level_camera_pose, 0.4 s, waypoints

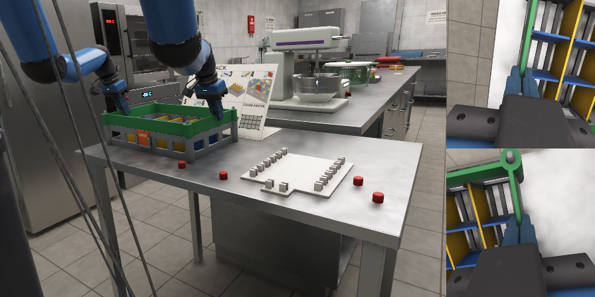R -26 211 1012, 20 94 29, 82 0 -57, 6. L -391 212 1181, 20 94 28, 82 0 -57, 6. Base. Camera 327, -1 31 95, 100 5 0
R494553503520594529582500443006 L402553545520594528582500443006 B500500500

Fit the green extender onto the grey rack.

R493553503520594529582500443005 L402553545520594528582499443005
